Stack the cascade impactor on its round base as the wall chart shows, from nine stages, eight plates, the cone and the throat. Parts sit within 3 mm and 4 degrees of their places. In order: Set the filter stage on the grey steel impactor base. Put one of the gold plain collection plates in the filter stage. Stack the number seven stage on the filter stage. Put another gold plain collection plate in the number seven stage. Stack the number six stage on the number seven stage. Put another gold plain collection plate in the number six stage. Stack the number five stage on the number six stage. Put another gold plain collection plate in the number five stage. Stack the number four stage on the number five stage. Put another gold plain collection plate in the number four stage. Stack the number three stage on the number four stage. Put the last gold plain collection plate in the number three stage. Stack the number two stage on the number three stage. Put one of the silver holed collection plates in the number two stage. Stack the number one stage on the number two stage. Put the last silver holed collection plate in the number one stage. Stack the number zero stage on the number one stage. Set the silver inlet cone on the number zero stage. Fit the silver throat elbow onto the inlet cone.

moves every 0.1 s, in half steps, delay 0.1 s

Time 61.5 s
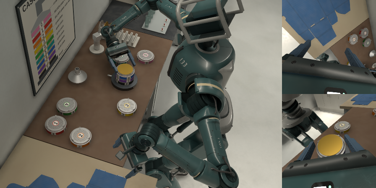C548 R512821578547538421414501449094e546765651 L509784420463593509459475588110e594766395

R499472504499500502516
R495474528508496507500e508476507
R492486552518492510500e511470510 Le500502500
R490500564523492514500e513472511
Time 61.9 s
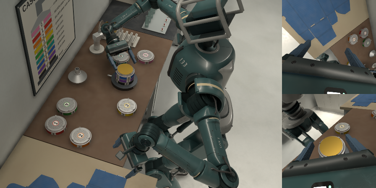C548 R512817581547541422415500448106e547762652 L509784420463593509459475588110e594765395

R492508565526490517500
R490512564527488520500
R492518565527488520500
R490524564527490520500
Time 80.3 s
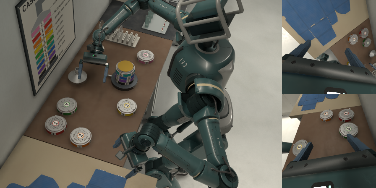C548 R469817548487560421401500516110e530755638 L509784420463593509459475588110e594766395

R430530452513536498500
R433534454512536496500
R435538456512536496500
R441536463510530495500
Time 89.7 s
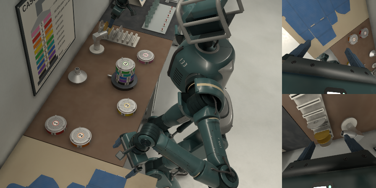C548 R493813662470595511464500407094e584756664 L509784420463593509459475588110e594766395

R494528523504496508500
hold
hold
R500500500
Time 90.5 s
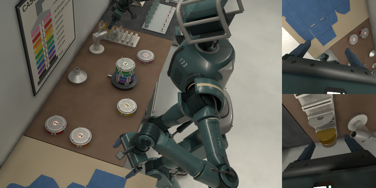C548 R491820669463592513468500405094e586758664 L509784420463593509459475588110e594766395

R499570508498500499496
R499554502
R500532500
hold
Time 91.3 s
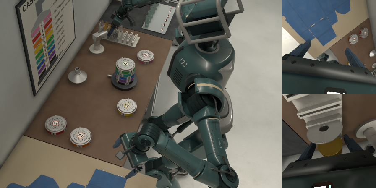C548 R491835671463592512468500405090e581757664 L509784420463593509459475588110e594766395

hold
hold
hold
R500500500500500500493
R500500500500500500504
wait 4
R500488500
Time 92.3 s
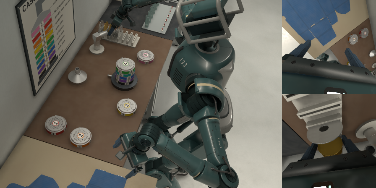C548 R491835671463592512468500405078e581757664 L509784420463593509459475588110e594766395

R500472500
R500452500
R501438496
R505434479497504490500
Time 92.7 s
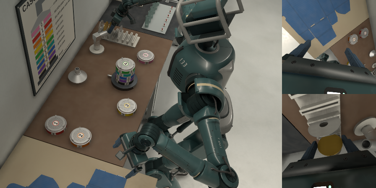C548 R491829671463592512468500405078e583757664 L509784420463593509459475588110e594766395

R511436462493510478500
R511448451491514471500
R514464448488516468500
R514474448486516468500
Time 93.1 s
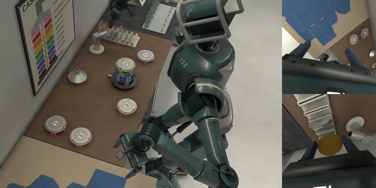C548 R493816664476597510462500408078e580755663 L509784420463593509459475588110e594766395

R514478448485516469500
R514480446485516469500
R515482444483516469500
R513484443483516471500
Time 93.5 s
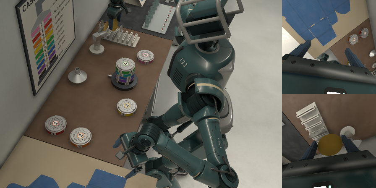C548 R496811653499600501451500413078e570750661 L509784420463593509459475588110e594766395

R513484445482518473500
R514486446480518472500
R515488444478516471500
R513488443478516473500
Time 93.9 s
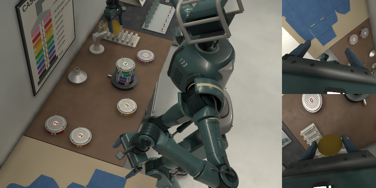C548 R499807641520597486440500420078e562748658 L509784420463593509459475588110e594766395

R513490443479516474500
R513490443477516475500
R513492443477516475500
R514492446477518475500
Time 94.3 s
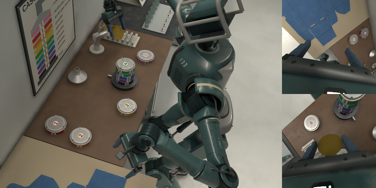C548 R501805628535588467431500428078e556748656 L509784420463593509459475588110e594766395

R513494443474518476500
R513494443474516478500e489510496
R513496443474516478500e491510497
R513496445473516480500e500510500
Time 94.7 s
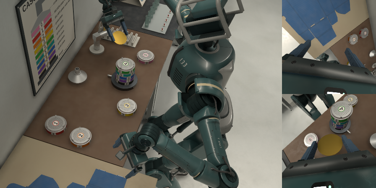C548 R504803616544573447423500437078e553750655 L509784420463593509459475588110e594766395

R513498445473518480500
R513500445473518480500
R513502445472516482500
R512504447475514487500
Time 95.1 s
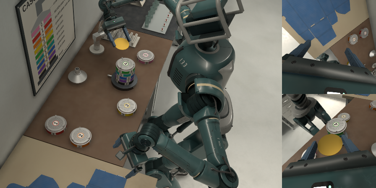C548 R506803605545556431416501446078e553753655 L509784420463593509459475588110e594766395

R511506451482510492500
R508504471491506495500
hold
R500500500
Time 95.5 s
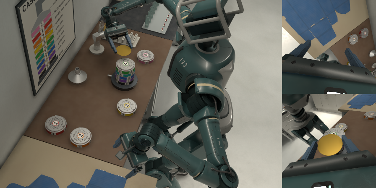C548 R509804594543540419411501453078e554757656 L509784420463593509459475588110e594766395

hold
R500500494
R507502467498498499500
R515504439e491500495
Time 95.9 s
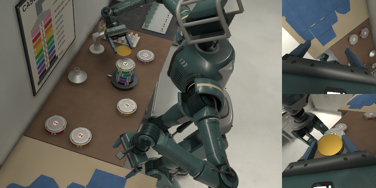C548 R509804594543539419411501454078e554757656 L509784420463593509459475588110e594766395

R515506433498500499500e490496492
R513510445
R509514463
R505518479
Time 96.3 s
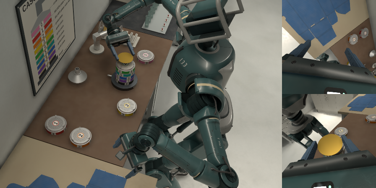C548 R512805581543538418412500453078e551757654 L509784420463593509459475588110e594766395

R501518492
R499516497
R500512500
R500510500
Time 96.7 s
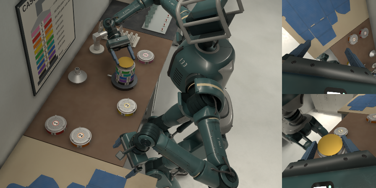C548 R512809578543538418412500453078e550758654 L509784420463593509459475588110e594766395

hold
hold
hold
R500500500500500500516
hold
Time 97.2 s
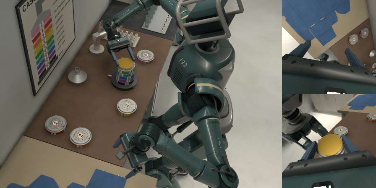C548 R512810578543538418412500453078e550759653 L509784420463593509459475588110e594766395

hold
hold
hold
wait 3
R500484500
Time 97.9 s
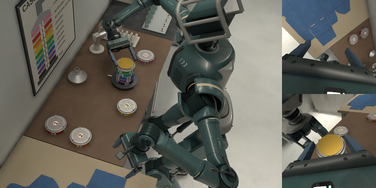C548 R512810578543538418412500453094e550759653 L509784420463593509459475588110e594766395

R501470498500500500516
R503466480509498505500
R504474459518496510500
R504492446523496514500e479470486
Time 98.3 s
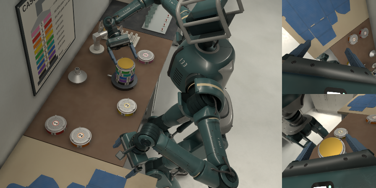C548 R512805576543541420412500453107e550757654 L509784420463593509459475588110e594766395

R504510444526494515500e469466479
R506522445528494516500
R506528447530494517500
R505532449530494519500
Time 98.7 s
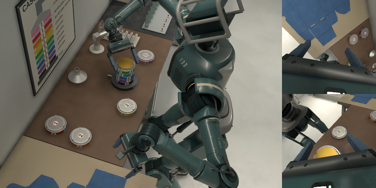C548 R513806565541560431414500449110e544750650 L509784420463593509459475588110e594766395

R503534448527494520500
R504536451528494518500
R506538453528494518500
R505540455527494520500e451458428
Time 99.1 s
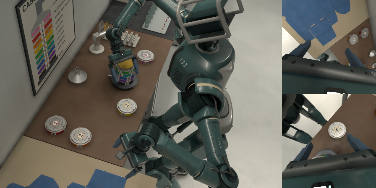C548 R514814553534578448416500445110e534744640 L509784420463593509459475588110e594766395

R505542455527494520500
R504542457527494520500
R503544461527494520500
R503540467522494516500
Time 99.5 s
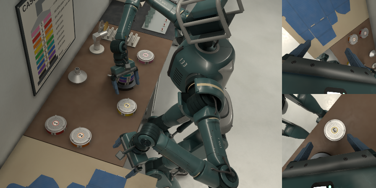C548 R515823544524591467419500441110e524736623 L509784420463593509459475588110e594766395

R503534473515496512500
R501520484508498507500
R500506494
hold
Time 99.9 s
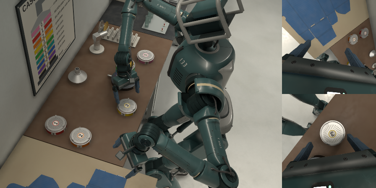C548 R515830538516597480421500439110e518732608 L509784420463593509459475588110e594766395

hold
R501520484
R500540468
R501554473
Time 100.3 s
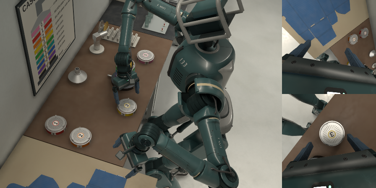C548 R515831536516597480421500439110e517733606 L509784420463593509459475588110e594766395

R500556487
R499542496e490536492
R500526500e494530504
Re498516506
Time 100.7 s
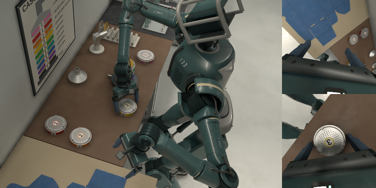C548 R515842533516597480421500439110e514741600 L509784420463593509459475588110e594766395

R500502500
hold
R500500500500500500478
hold
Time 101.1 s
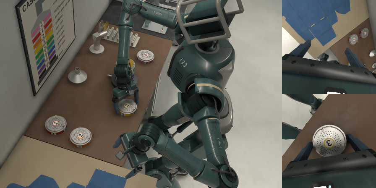C548 R515844533516597480421500439110e514743601 L509784420463593509459475588110e594766395

hold
hold
hold
hold
R500490500
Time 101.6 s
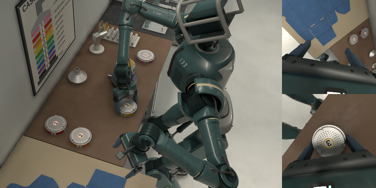C548 R515844533516597480421500439096e514743601 L509784420463593509459475588110e594766395

R499474502
R495446507500494500500
R493422514500486500500
R486408527500480500500
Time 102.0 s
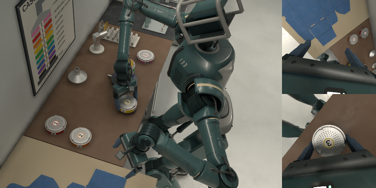C548 R515836534516597480423500436096e515740603 L509784420463593509459475588110e594766395

R484406541500476500500
R477410554500472500500e533466558
R472416562500472500500e534474556
R468424569500472500500e535482557
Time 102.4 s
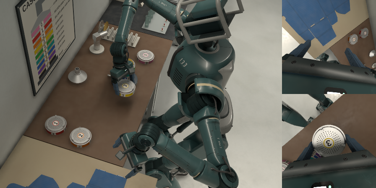C548 R511818542519597483434500425096e521732615 L509784420463593509459475588110e594766395

R464434579500472500500e535488552
R462450586500472500500e533496552
R460468592500474500500e529506546
R464492581502478501500
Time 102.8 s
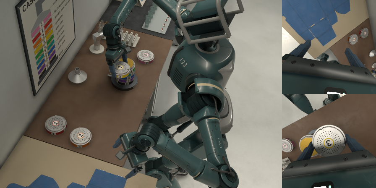C548 R503803561523597488453500411096e529729627 L509784420463592509459475588110e594766395

R472510562502484501500
R484512535
hold
hold
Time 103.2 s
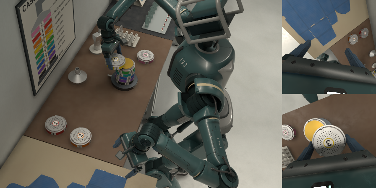C548 R499804572524597490462500407096e532732633 L509784420463593509459475588110e594766395

hold
hold
R526500515
R552502528
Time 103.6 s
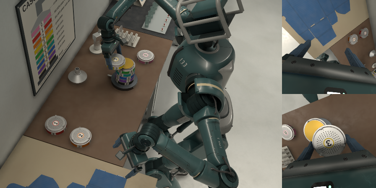C548 R499804572524597490462500408096e532732633 L509784420463593509459475588110e594766395

R557506532499500497500
R548508527e531504532
R532512517e521500520
R518516508
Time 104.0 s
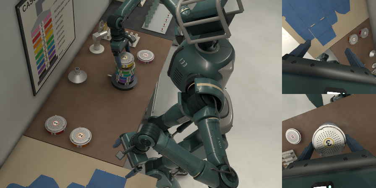C548 R510806579525596490462500408096e539733641 L509784420463593509459475588110e594766395

R508520503
R502522501
R499520502
R500514500
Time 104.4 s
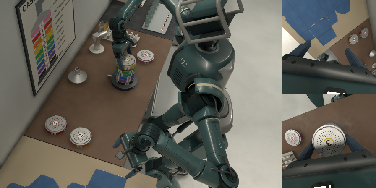C548 R512811579525596490462500408096e540735643 L509784420463593509459475588110e594766395

R500506500
R500502500
hold
hold
R500500500500500500514
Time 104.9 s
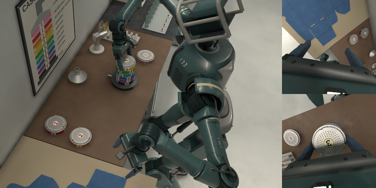C548 R512812579525596490462500408096e540735642 L509784420463593509459475588110e594766395

hold
hold
hold
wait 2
R500472500
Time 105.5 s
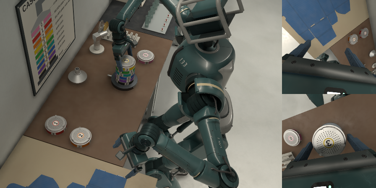C548 R512812579525596490462500408110e540735642 L509784420463593509459475588110e594766395

R497446508499500502484
R488446542502500505500
R476462581505498510500e551494535
R469472602506498515500e560502540
